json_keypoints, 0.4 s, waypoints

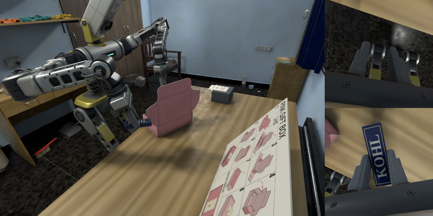R 512 -345 200, 27 17 -95, 56 -83 1, 27. L 359 169 131, 8 0 -100, 0 -100 0, 30. Base. Camera 835 -734 528, -42 76 -49, 89 45 -6
{"right": {"points": [480.1, -366.2, 313.6, 499.2, -325.7, 199.7, 525.5, -365.0, 200.0]}, "left": {"points": [349.3, 169.3, 250.9, 359.2, 144.4, 131.3, 359.2, 194.5, 131.4]}, "base": [0.0, 0.0, 0.000]}

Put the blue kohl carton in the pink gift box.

{"right": {"points": [390.3, -310.2, 362.9, 418.8, -276.4, 249.1, 433.5, -319.2, 249.0]}, "left": {"points": [349.2, 169.4, 251.0, 359.3, 144.5, 131.4, 359.3, 194.6, 131.5]}}
